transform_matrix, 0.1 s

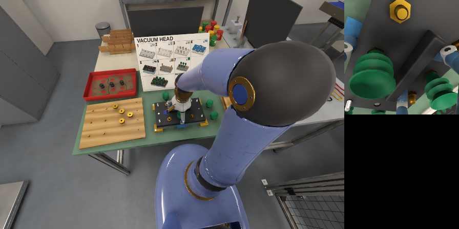R 389 44 56, 18 0 -98, 98 1 18, 93, tips 0 -69 144, 38 26 146, -41 25 146. Base. Head -9 57. Camera 9 141 635, 53 -8 -84, -15 -99 0
matrix: -0.008 0.983 0.184 0.389 1.000 0.008 0.000 0.044 -0.001 0.184 -0.983 0.056; gripper: 0.093; thumb: 0.000 -0.069 0.144; index: 0.038 0.026 0.146; middle: -0.041 0.025 0.146
base: 0.000 0.000 0.000
head: -0.150 1.001

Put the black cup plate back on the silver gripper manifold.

matrix: -0.008 0.982 0.189 0.389 1.000 0.008 0.000 0.044 -0.002 0.189 -0.982 0.054; gripper: 0.078; thumb: 0.000 -0.044 0.145; index: 0.037 0.013 0.145; middle: -0.038 0.012 0.144
head: -0.149 0.999
